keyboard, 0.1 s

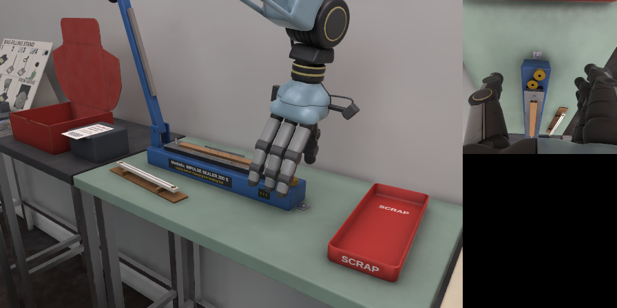R 121 292 714, -9 99 6, -58 0 -81, 147, tips 0 -87 178, 30 93 177, 0 83 180, -30 93 177. Base. Camera 382, 0 35 94, 100 0 0

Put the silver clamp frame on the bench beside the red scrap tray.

> z6
